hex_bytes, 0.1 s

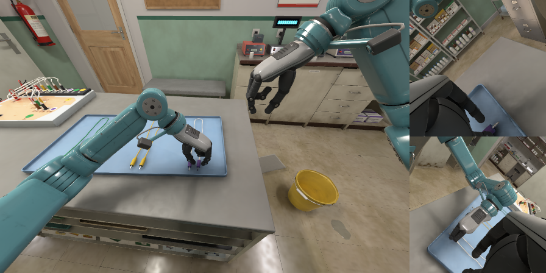R 138 178 290, 0 100 -1, -100 0 0, 10, tips 15 29 124, 15 65 125, 7 43 74. L -20 359 265, 0 100 0, -99 0 10, 8, tips 15 -30 124, 16 -62 126, 6 -44 74. Base. Head 0 43. Camera 391, 0 68 73, 100 0 0

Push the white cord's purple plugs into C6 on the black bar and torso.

800800800800800800E56800800800800800800800800800800801826800800800EC4800800800800800800800800800800800800800800
